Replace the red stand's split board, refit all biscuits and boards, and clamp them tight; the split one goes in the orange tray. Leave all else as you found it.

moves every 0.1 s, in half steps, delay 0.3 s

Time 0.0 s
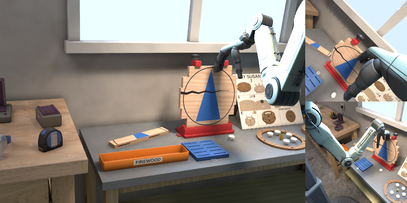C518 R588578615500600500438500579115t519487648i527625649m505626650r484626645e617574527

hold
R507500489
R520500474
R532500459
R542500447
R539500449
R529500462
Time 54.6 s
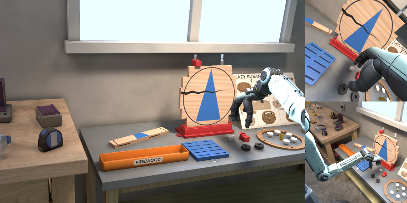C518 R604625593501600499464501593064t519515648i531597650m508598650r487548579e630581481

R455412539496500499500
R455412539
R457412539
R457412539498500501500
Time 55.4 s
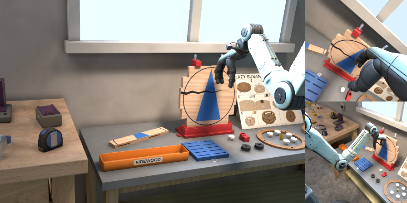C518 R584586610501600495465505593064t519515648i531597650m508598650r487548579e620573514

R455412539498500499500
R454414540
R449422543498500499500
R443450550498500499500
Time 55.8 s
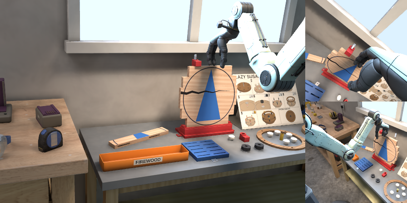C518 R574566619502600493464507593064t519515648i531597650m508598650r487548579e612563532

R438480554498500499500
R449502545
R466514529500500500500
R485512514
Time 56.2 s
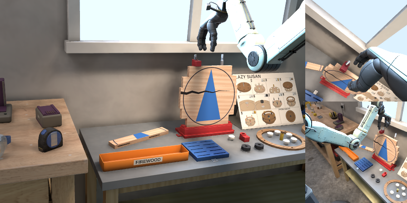C518 R562552629503600491464510593064t519515648i531597650m508598650r487548579e602549546

hold
hold
hold
R495518496
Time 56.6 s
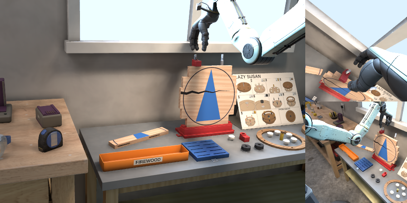C518 R556554635504599490464511593064t519515648i531597650m508598650r487548579e598543550

R490534493500502500500
R486544490501504498500
R488548490
R494552492
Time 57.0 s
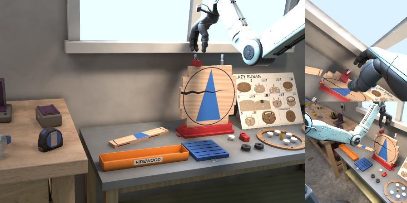C518 R555557634503599490464510593064t519515648i531597650m508598650r487548579e598544549

R500548494
R501528496
hold
R500500500
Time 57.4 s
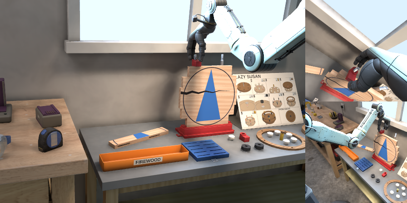C518 R553567633504599490466510593064t519515648i531597650m508598650r487548579e598549545

hold
Rt500502500i500498500m500498500
Rt500506500i500495500m500495500
Rt500509500i500491500m500491500
Rt500511500i500490500m500490500
Rt500510500i500489500m500489500
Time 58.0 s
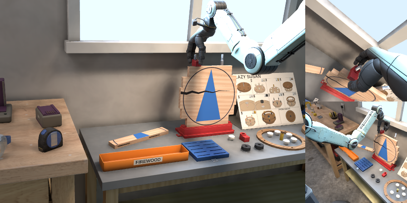C518 R553570632504599491466510593063t519515648i531597650m508597650r487548579e599550543

Rt500497500m500489500
Rt500501499i499498499m500499499
Rt501510498i499498499m500499498r500501498
Rt502518497i499495498m500497497r500500496
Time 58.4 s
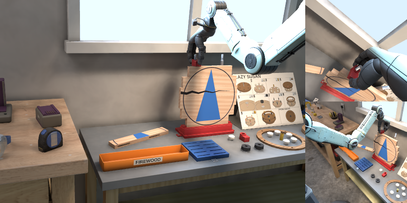C518 R553570632504599491466510593044t519524649i531587650m508588650r487548579e599550543

Rt501518497i499493499m500494498
R500494500i499491498m499492498r500500497
R499474504r500500497
R498450506r500500497
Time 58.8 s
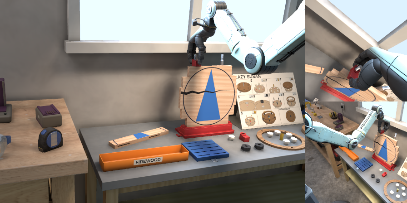C518 R553570632504599491466510593043t520524648i531586650m508586650r487549577e599550543

R498430506r500501497
R499422502502502501500r500501497
R504444474507504504500
R510480440514504508500r500501497
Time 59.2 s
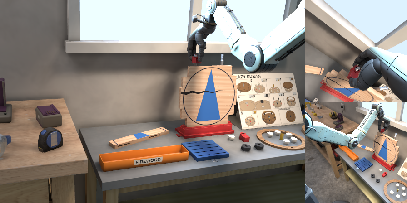C518 R553565633504599491466510593042t519525648i531586650m508585650r487548573e598548545

R514514419516504509500
R516534413516506509500
R511552416516508509500r500502499
R505566420512508508500
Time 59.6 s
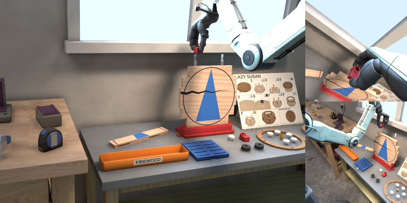C518 R554554630501600495468505594042t519525648i531586650m507586650r487550570e598550543

R494580431508510507500
R483590447503512503500
R476596463498514499500
R469600478496514499500
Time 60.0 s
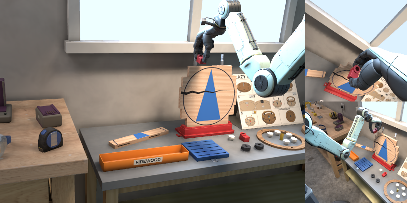C518 R556564610493599509473489596042t519525648i531586650m507586650r487552568e605567521

R465602485494514498500
R465600485494514498500
R465598483494514498500
R465600483494514498500
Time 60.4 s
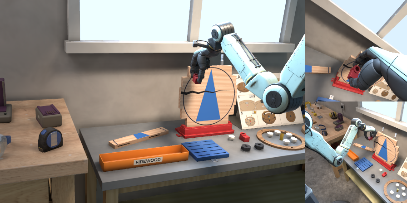C518 R551585601493599511483488598042t519525648i531586650m507586650r487552568e609574506

R465600485495514496500
R465598485495516496500
R463598485496516499500
R465598485496514499500
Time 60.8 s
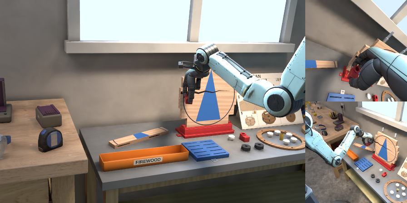C518 R543608598496600506494493600042t519525648i531586650m507585650r487552568e608575503

R467594486494512498500
R471588487494512498500
R476580489498510499500
R485570493499506502500
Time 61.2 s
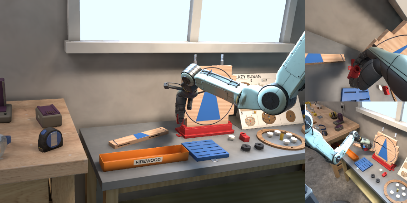C518 R535631594499600503506497600042t519525648i531586650m507586650r487552568e602573504

R492554498
R498532499500502500500
R500514500
hold
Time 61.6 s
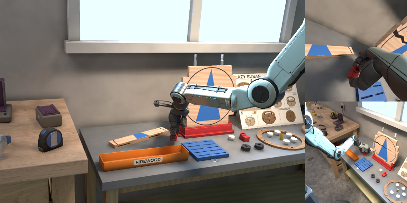C518 R530649592500600500513500599042t519525648i531586650m507586650r487552568e594569508

hold
Rt500513498i499493499m501494499
R502500501t500505500i500497500m500498500
Rt500499500i500501500m499500500
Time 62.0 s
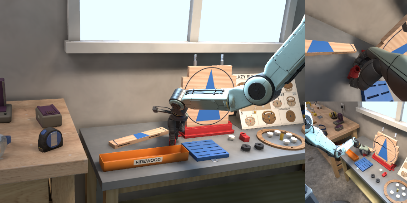C518 R530654592500600500514500599042t519525648i531586650m507586650r487552568e592568509

Rm499501500
Ri500501500
R501496498t500499500i500501500m500501500
R501476498t500498500i500503500m500503500
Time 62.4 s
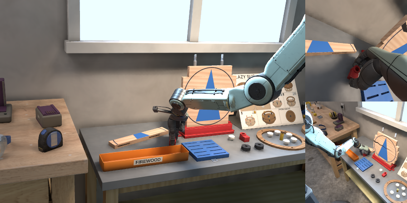C518 R530654592500600500514500599044t519524649i531586650m507586650r487552568e592568509

R500452500t500494500i500507500m501508500r500499503
R506434502500498500500t500493500i500508500m501508500r500498506
R513426506500496500500t500495500r500499506
R528420511502492501500r500499506
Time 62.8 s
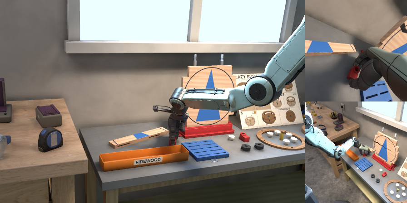C518 R530652592500600500514500599047t519522649i531589650m507588650r487552568e593569508

R542414515504488501500r500499505
R551414518506486502500i499500500r500498505
R553412518506486502500
R553412518504486499500
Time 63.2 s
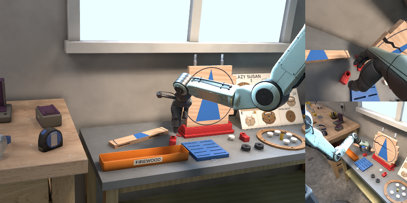C518 R532638592500600501511499599061t519516649i531596650m508596650r487551574e599572505

R551412520504486499500
R551412520506486502500
R553412518506486502500
R553412518504486499500
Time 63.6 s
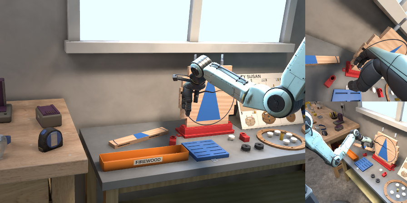C518 R543618596498600505501495600062t519516648i530596650m508596650r487548579e608575502

R550412521504486499500
R548414527504486499500
R548416534502486501500
R542420546496486499500
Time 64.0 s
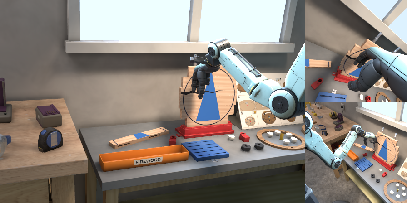C518 R556596601496599509489490599062t519516648i530596650m508596650r487548579e613576502

R538428562493486496500
R529440578489486495500
R519452589485486493500
R509466593484490491500
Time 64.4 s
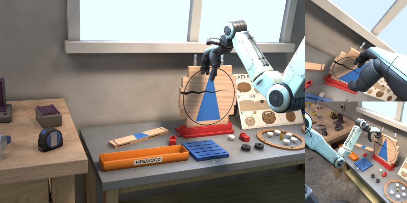C518 R566577608495599510478489597062t519516648i530596650m508596650r487548579e613573512

R502480590484492491500
R497490570487494494500
R496496549490496497500
R497500524
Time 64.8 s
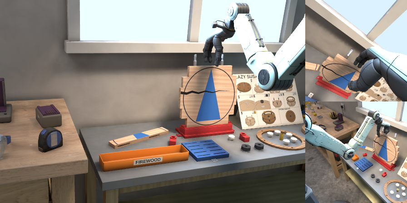C518 R571567627500600499467501595062t519516648i530596650m508596650r487548579e609560535

R498500508
hold
hold
hold
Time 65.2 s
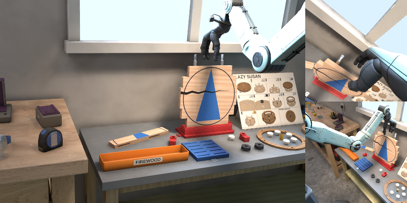C518 R571565638503599490464510593062t519516648i530596650m508596650r487548579e608549548

hold
R499524496499500498500t501504500i500497500m500496500
R500544494t501507500i500493500m500493500
R500550494t500510500i500491500m500490500
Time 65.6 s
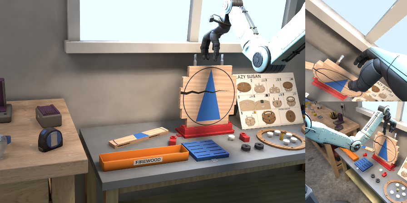C518 R570565638503600491464509593062t519516648i530596650m508596650r487548579e608550547

R501544496t500511500i500490500m500494500
R503538497i500495500m500494500
R503530497t500502500i500495500m500496500
R501516498t500498500i500499500m500499500
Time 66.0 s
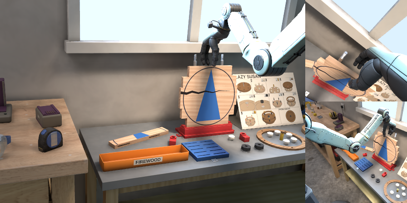C518 R570573637504599490464511593048t520522649i530590650m508589650r487548579e608553544

Rt500503499i500497499m500498499r500500499
Rt500501500i500499500m500499500r500500501
R500500500t500501500m500499500r500500501
Rm500499500
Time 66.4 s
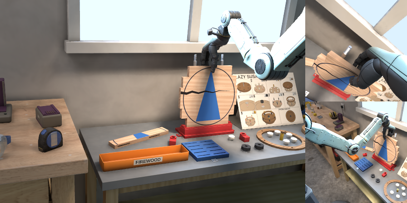C518 R571579637504599490464511593036t520528649i530583650m508583650r487548579e609555542

Rt500503500i500497500m500496500
Rt500504500i500495500m500495500
Rt500504500i500495500m500495500
Rt500504500i500495500m500495500
Rt500503500i500495500m500495500
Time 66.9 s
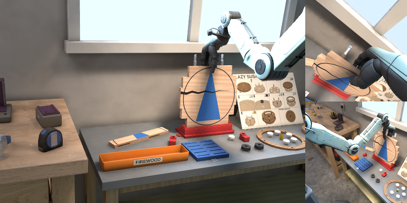C518 R571580637504599490464510593031t520531648i530580650m508580650r487548580e609555542

Rt500503500i500495500m500495500
Rt500503500i500495500m500495500
Rt500504500i500495500m500495500
Rt500503499i500498499m500498499r500500499
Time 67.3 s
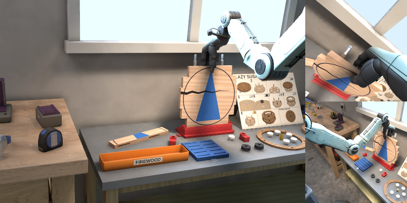C518 R571580637504599490464510593020t520535648i530574650m508574650r487548580e609555542

Rt501514496i499494497m500494496r500500497
Rt502524491i498489495m499490494r500500496
R500496500t502527490i498487495m499488494r500500496
R499472502m499487495r500500496
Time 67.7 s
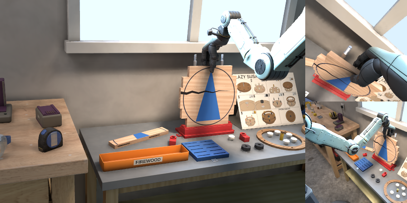C518 R571579637504599490464510593016t520536649i531571650m508571650r487548580e609555542

R500450500t503525491r500500497
R509448478r500500497
R518460449r500501497
R518484426500498500500
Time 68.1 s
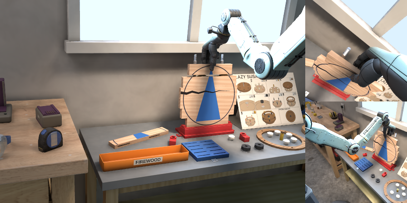C518 R571576637504599491464510593013t520538648i531570649m508571650r487549574e609554543

R515512417502496501500r500501497
R502554425502494501500
R491586441501492502500r500501497
R486600450501492502500
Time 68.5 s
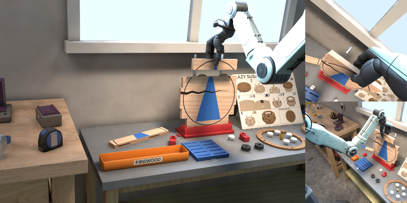C518 R574569627504600491464509593013t520538648i531570649m508570650r487549571e610558539

R487602454502492501500
R488600457502492501500m499487493r500501499
R489600455503492503500
R489600455503492503500
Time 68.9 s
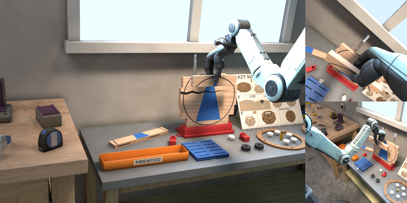C518 R572588612503600494459507591013t520538648i531570649m508570650r487551568e614569522

R488600457503492503500
R488600457503492503500
R488600457504494501500
R488598459504494501500
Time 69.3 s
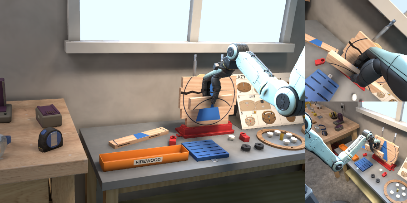C518 R570611603502600496453504588013t520538648i531570649m507570649r487551567e619576506

R491594462503494503500
R494582473503496503500
R496566486
R499544496
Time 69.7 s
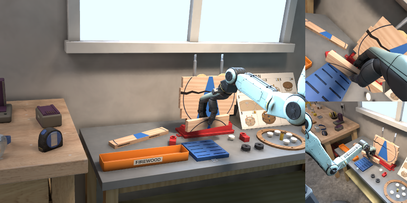C518 R567631595501600499449502586013t520538648i531570649m507570649r487551567e623579495

R500524500500498500500
hold
hold
hold
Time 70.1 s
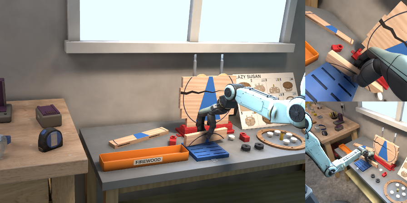C518 R566646591500600500447500585013t520538648i531570649m507570649r487551567e624580491

hold
R500500500500502500500t501519494i498490497m500491496
Rt500507498i499497499m500497499
Rt500499500i500501500m499500500
Rm499500500
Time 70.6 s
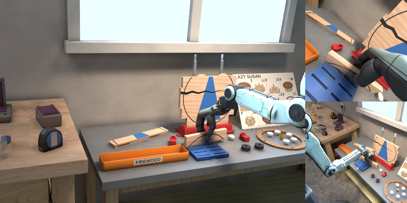C518 R566647591500600500446500584013t520538648i531570649m507570649r487551567e624580491

Ri500501500m500501500
R500498500t500500499
R500486500t500498500i500503500m500503500
R500470500t500493500i500508500m500509500r500499504
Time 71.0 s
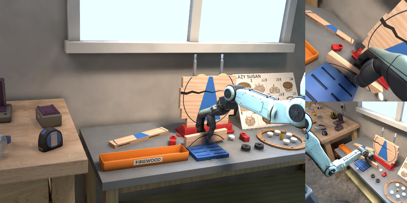C518 R566647591500600500447500585017t520536648i531572650m507571650r487551567e624580491

R500460500t500492501i500509500m501510500r500498506
R500454500t500495501r500499506
R503440505t500499500r500499507
R504424514t500501500r500499506
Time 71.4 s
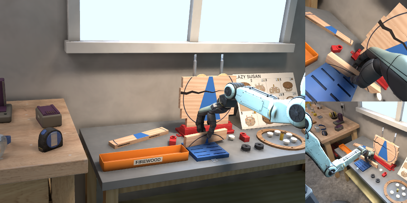C518 R566644591500600500447500585023t520533648i531576650m507575650r487551568e624580491

R506412527498504499500r500499505
R509406540496508499500t500501500
R511402547495508496500
R513400548495508496500
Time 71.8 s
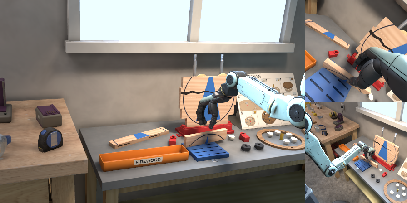C518 R566630592500600500447500585035t520529649i531582650m508583650r487549577e624579492

R513402548495508496500
R513402548496508499500
R513400548496508499500
R512402550495508496500
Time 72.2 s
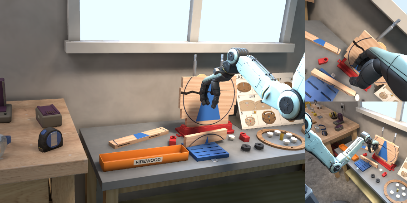C518 R569609602501600497452503588034t520529649i531582650m508583650r487549579e620577504

R509412561495508496500
R505426575497508497500
R499456585497508497500
R492484589496506499500
